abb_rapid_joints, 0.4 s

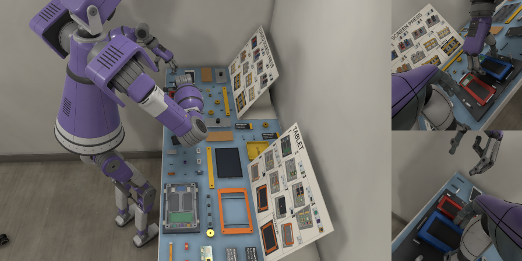R joints 35 37 -55 112 35 -58 10, 374 -47 48, 0 -1 -100, 66 75 -1, 53, tips 15 13 124, 23 81 126, 7 81 125, -10 42 56. L joints 33 35 -29 110 57 -75 -22, 415 113 124, 0 0 -100, -50 86 0, 64, tips 15 -7 125, 24 -86 125, 7 -86 125, -10 -40 66. Torso joints 526. Base. Camera -406 -934 1112, 48 48 -74, 71 -70 0
T_ROB_R: MoveAbsJ [35.0,37.4,-55.2,111.9,35.0,-57.6,9.6], vmax, fine, tool0;
T_ROB_R: g_MoveTo 53.4;
T_ROB_R: Set_thumb [14.8,12.8,124.5];
T_ROB_R: Set_index [23.4,81.3,125.5];
T_ROB_R: Set_middle [6.6,81.1,125.1];
T_ROB_R: Set_ring [-10.3,42.2,56.1];
T_ROB_L: MoveAbsJ [32.9,35.4,-29.0,109.9,57.5,-74.6,-22.5], vmax, fine, tool0;
T_ROB_L: g_MoveTo 64.1;
T_ROB_L: Set_thumb [14.7,-7.0,124.6];
T_ROB_L: Set_index [24.2,-86.3,125.3];
T_ROB_L: Set_middle [6.6,-85.9,125.2];
T_ROB_L: Set_ring [-10.2,-40.2,65.7];
Set_torso [526.4];
Set_base [0.0,0.0,0.0];

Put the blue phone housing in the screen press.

T_ROB_R: MoveAbsJ [33.3,36.9,-55.5,110.1,32.6,-55.0,9.6], vmax, fine, tool0;
T_ROB_R: g_MoveTo 38.9;
T_ROB_R: Set_thumb [16.1,25.8,122.4];
T_ROB_R: Set_index [22.8,75.0,125.2];
T_ROB_R: Set_middle [6.1,73.7,123.4];
T_ROB_R: Set_ring [-10.3,42.3,56.0];
T_ROB_L: g_MoveTo 64.2;
T_ROB_L: Set_thumb [14.6,-7.1,124.6];
T_ROB_L: Set_index [24.2,-85.8,125.3];
T_ROB_L: Set_middle [6.5,-85.7,125.2];
T_ROB_L: Set_ring [-10.2,-40.9,65.3];
Set_base [0.1,0.1,0.0];
